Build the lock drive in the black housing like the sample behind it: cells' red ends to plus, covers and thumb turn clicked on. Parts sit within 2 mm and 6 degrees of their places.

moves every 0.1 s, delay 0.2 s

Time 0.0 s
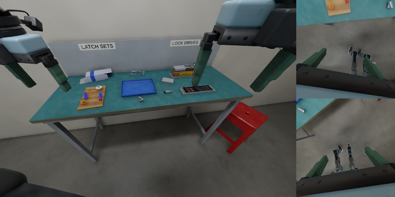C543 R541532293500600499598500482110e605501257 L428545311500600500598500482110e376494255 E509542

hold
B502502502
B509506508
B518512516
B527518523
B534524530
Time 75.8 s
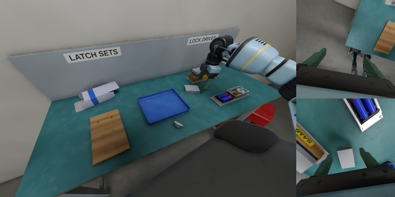C546 R582594371500600500494500400080e622548304 L393543253500600500590500544110e385492176 E472546

R486512503
R494508501
hold
hold
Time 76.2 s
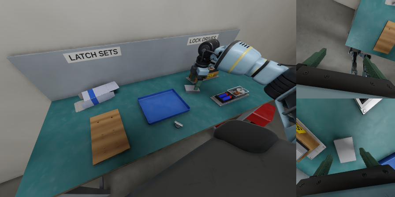C546 R573599373500600499491499400080e616550309 L393543253500600500590500544110e385492176 E472546

hold
R500509500
R499518499500501500500
R499519500
R500515501
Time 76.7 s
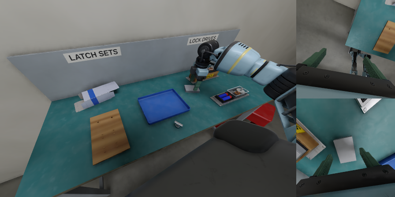C546 R572600373500600500491500400080e616551309 L393543253500600500590500544110e385492176 E472546

R500509501
R500503500
hold
R500500500500500500469
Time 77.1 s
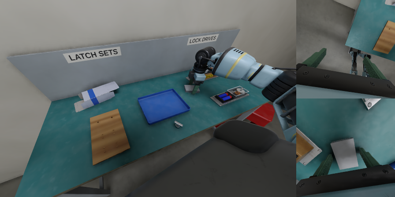C546 R572607373500600500490500400080e616552309 L393543253500600500590500544110e385492176 E472546

R500500500
hold
hold
hold
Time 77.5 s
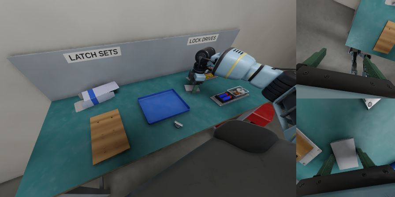C546 R572607373500600500490500400067e616552309 L393543253500600500590500544110e385492176 E472546

hold
R500490500
R501479500
R505470498500497500500
R511467494500494500500
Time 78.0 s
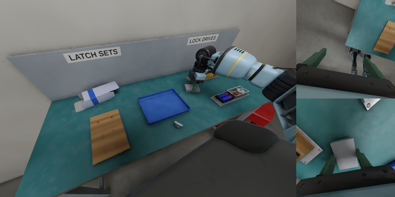C546 R572604373500600500490500400057e616552309 L393543253500600500590500544110e385492176 E472546

R526471487500489500500
R541478481500485500500
R551488477499482500500
R554495475499481500500
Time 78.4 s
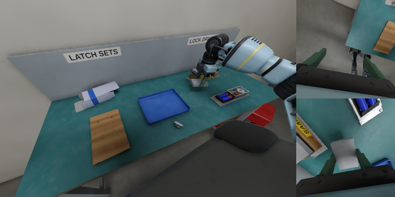C546 R581591369500600500503500400057e620548305 L393543253500600500590500544110e385492176 E472546

R551500476500483500500
R546503478500487500500
R539506482499491500500
R532509486499495500500
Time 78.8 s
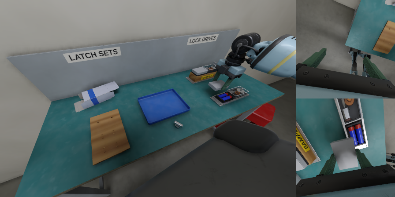C546 R603589358500600500529500404057e633543290 L393543253500600500590500544110e385492176 E472546

R521511491500498500500
R513512494
R505508497
hold
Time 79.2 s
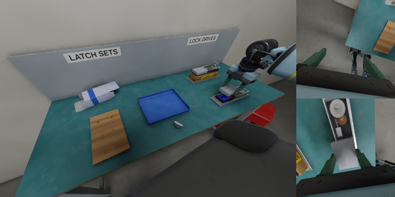C546 R615593353499600500535500406057e639539279 L393543253500600500590500544110e385492176 E472546

R500500500
hold
R499500500
R495502499
R491504497
R491506496
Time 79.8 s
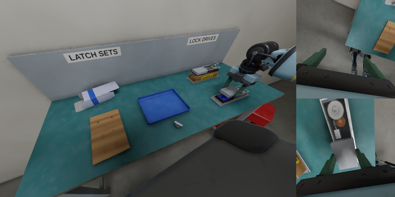C546 R616595352499600500535500406057e639539278 L393543253500600500590500544110e385492176 E472546

R494507496
R497508498
R500508500
R501508501
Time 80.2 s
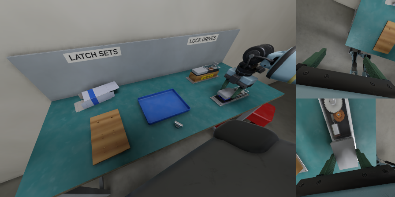C546 R613597351500600500535500406057e639539278 L393543253500600500590500544110e385492176 E472546

R501508500
R500505500
hold
hold
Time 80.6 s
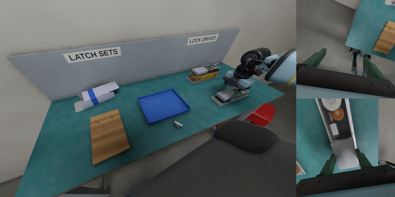C546 R612601351499600500535500406057e639539278 L393543253500600500590500544110e385492176 E472546

R500502500
R500503500
R500503500
R500502500500500500511
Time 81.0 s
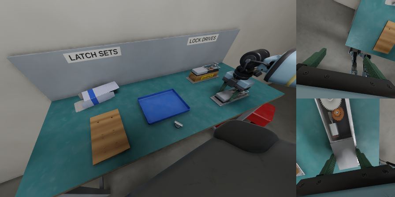C546 R612602351499600500535500406057e639539278 L393543253500600500590500544110e385492176 E472546

hold
hold
hold
R500499500
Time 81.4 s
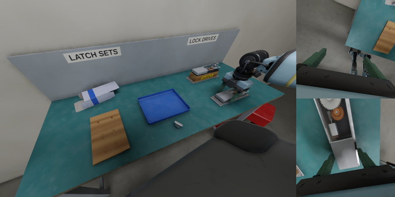C546 R612602351499600500535500406068e639539278 L393543253500600500590500544110e385492176 E472546

R500492500
R500486500
R500489500
hold
hold
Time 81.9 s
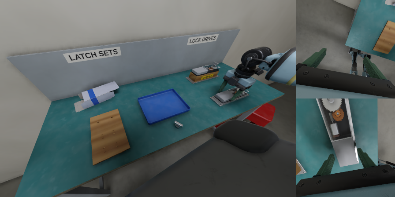C546 R612599351499600500535500406068e639539278 L393543253500600500590500544110e385492176 E472546

R500501500500500500493
hold
hold
hold
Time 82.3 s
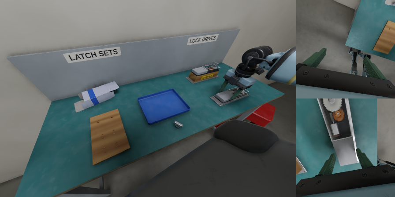C546 R612598351499600500535500406061e639539278 L393543253500600500590500544110e385492176 E472546

R500500500500500500460
R500500500500500500460
R500500500500500500460
R500500500500500500467
hold
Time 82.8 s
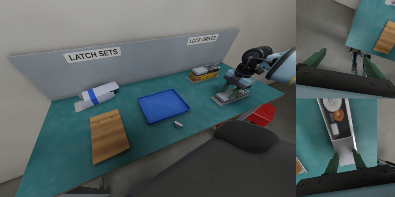C546 R612598351499600500535500406040e639539278 L393543253500600500590500544110e385492176 E472546

hold
hold
R500503500e501505500
R500506500e500504500
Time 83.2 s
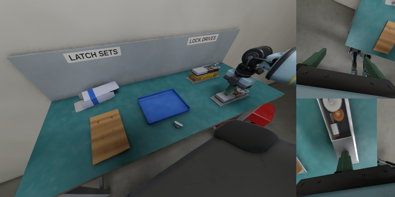C546 R612598351499600500535500406000e639539278 L393543253500600500590500544110e385492176 E472546

R500509501
R500513500
R500518500
R500522500
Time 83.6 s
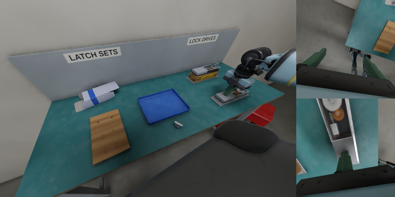C546 R612600351499600500535501406000e639540278 L393543253500600500590500544110e385492176 E472546

hold
R501522500
hold
hold
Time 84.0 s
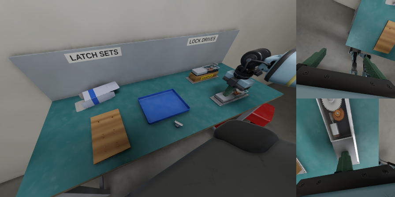C546 R613600352499600502535502406000e640540279 L393544253500600500590500544110e386492177 E472546

R500512500
R500501500
R499484500499501500500
R497465499500502500500
R490451495500504500500
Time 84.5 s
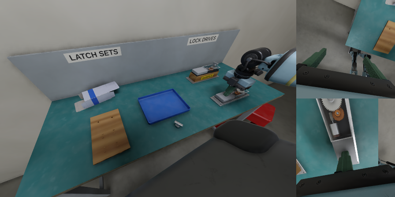C546 R613600351499600500535500406000e639540278 L393543253500600500590500544110e385492177 E472546

R481448492500506500500
R468454487500508500500
R456463482500509500500
R447474478500510500500
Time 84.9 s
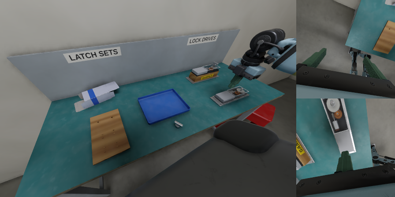C546 R608581349500600500530500404000e639539279 L393543253500600500590500544110e385492176 E472546

R443485476499510500500
R441494476499510501500
R441499476500511501500
R440501475499511501500e478505532
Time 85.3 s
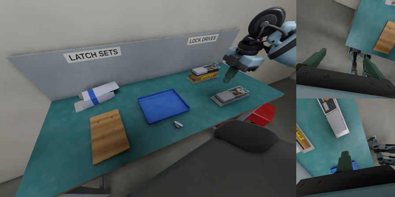C546 R586569340500600500515500401000e635540286 L393543253500600500590500544110e385492176 E472546

R440500476499511500500e472503536
R440500476500511500500
R440500475500511501500
R439500475499511501500e457493535
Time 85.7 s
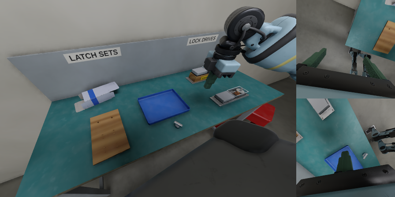C546 R563569331500600500501500400000e625543300 L393543253500600500590500544110e385492176 E472546

R440501475499510501500e454483531
R440500475500510501500e452477527
R441500476500509501500e448481525
R444500477500508501500e444485519
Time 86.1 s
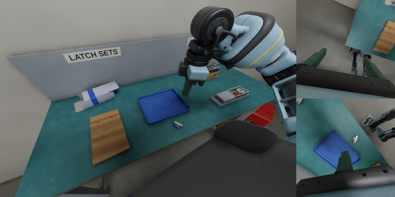C546 R537568321500600500485500401000e607540316 L393543253500600500590500544110e385492176 E472546

R449501479499507500500
R456500482
R464500485500502501500
R474500489
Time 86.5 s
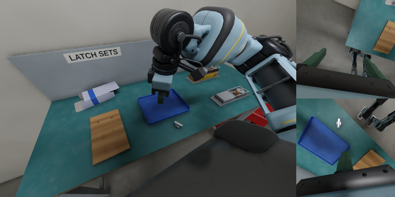C546 R510568309500600500472500404000e583533325 L393543253500600500590500544110e385492176 E472546

R481500492
R490500496
hold
hold
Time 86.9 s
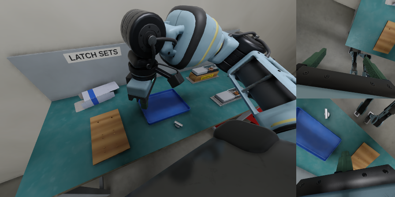C546 R497568304500600500470500405000e569532327 L393543253500600500590500544110e385492176 E472546

hold
hold
B500499495
B500496482
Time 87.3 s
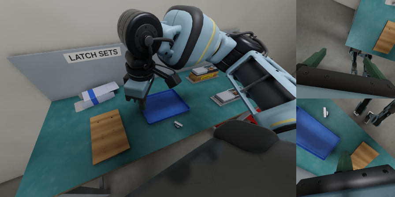C546 R496568304499600500470500405000e568531327 L393543253500600500590500544110e385492176 E472546

B499493465
B499489450
B499487441
B498487438
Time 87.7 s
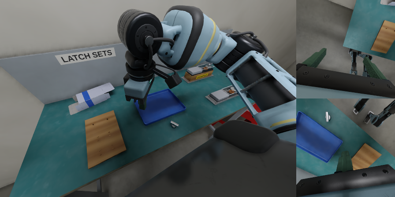C546 R496568304500600500470500405000e571532327 L393544253500600500590500544110e386492179 E472546

B498488442
B499490452
B499493467
B500497485
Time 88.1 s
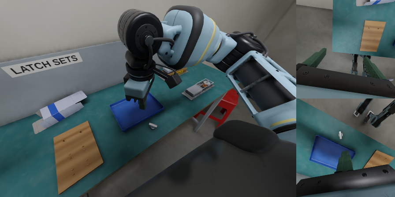C546 R496568304499600500470499405000e568532327 L393543253500600499590500544110e385492176 E472546

hold
hold
hold
hold
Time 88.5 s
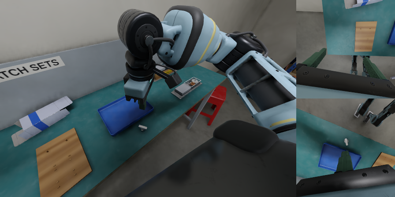C546 R496568304499600500470499405000e568532327 L393543253500600499590501544110e385492176 E472546

hold
hold
hold
R501506501500500500532
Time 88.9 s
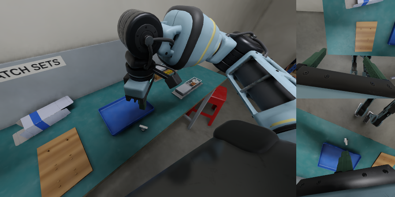C546 R496568304499600500470500405000e568532327 L393543253500600500590500544110e385492176 E472546

R502514501
R501523500
R499529499500499500500
R498534499
R497535499
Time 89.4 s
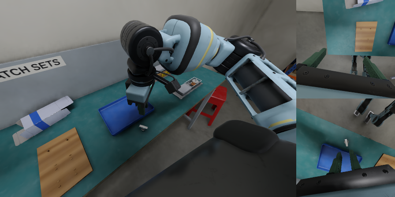C546 R497574304499600500470500405030e569535328 L393543253500600500590500544110e385492176 E472546

R497533499
R497527498
R498521498
R498515499
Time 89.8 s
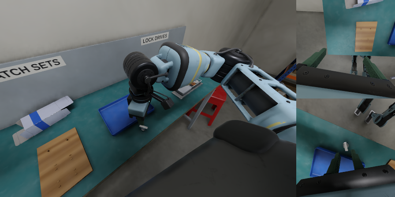C546 R495589304500600500471499404032e569543328 L393543253500600500590500544110e385492176 E472546

R499508500
R500502500
hold
hold
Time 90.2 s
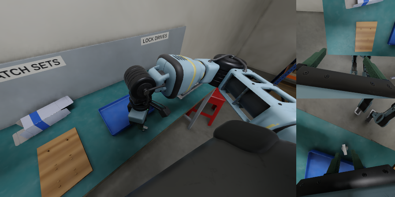C546 R495596303499600500471499404032e568547328 L393543253500600500590500544110e385492176 E472546

R501505501500501500500
R502511501500503500500e504502500
R502515501500503500500
R501516501500502500500
R501514501
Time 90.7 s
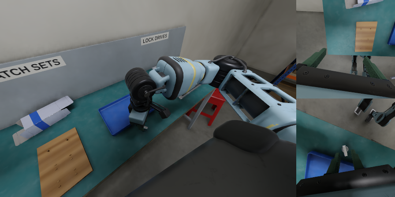C546 R495598303499600500469499405032e569548328 L393543253500600500590500544110e385492176 E472546

R501510500
R500505500
hold
hold
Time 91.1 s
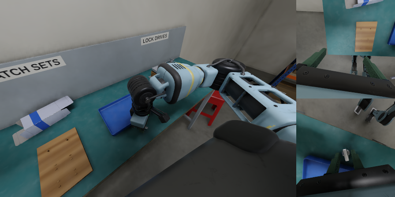C546 R496603304499600499467499406032e570551328 L393543253500600500590500544110e385492176 E472546

R500500500500500500468
hold
hold
hold
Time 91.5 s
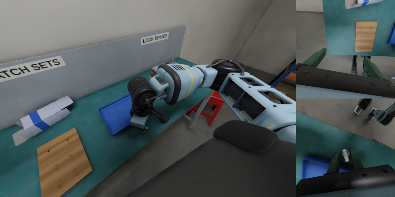C546 R496604304499600499467499406024e570551328 L393543253500600500590500544110e385492176 E472546

R500500500
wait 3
R500490500
R501479501
R504471504500501500500
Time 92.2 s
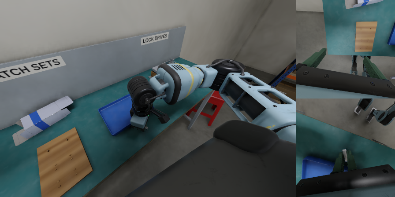C546 R496604304499600499467499406011e570551328 L393543253500600500590500544110e385492176 E472546

R510468510500503500500
R522471522500505500500
R533478533500506500500
R540486541500507500500e547493490
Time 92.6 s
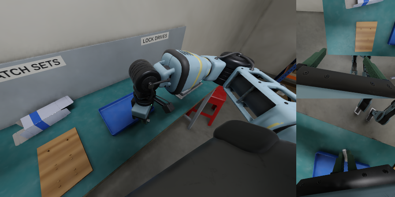C546 R499591307499600500464499407011e572545328 L393543253500600500590500544110e385492176 E472546

R543493543500508499500e547495487
R544497544500509499500e543498485
R544499544500510500500
R544500544500510500500
